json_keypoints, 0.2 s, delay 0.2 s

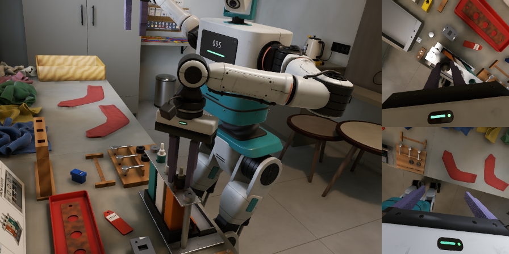R 330 -282 1194, 0 0 -100, 0 -100 0, 128. L 486 362 950, 1 0 -100, 60 -80 1, 31. Base. Camera 844 889 1362, -53 -75 -40, -84 53 10
{"right": {"points": [329.9, -282.4, 1314.3, 330.0, -208.5, 1194.3, 329.9, -356.5, 1194.3]}, "left": {"points": [485.1, 362.0, 1070.1, 501.0, 341.3, 950.3, 470.4, 381.8, 949.9]}, "base": [0.0, 0.0, 0.000]}

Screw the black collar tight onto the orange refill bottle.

{"right": {"points": [329.9, -282.4, 1314.4, 329.9, -208.4, 1194.3, 329.9, -356.4, 1194.4]}, "left": {"points": [484.7, 362.0, 1070.1, 504.7, 335.0, 950.3, 466.1, 388.0, 949.9]}, "base": [0.1, 0.0, 0.000]}
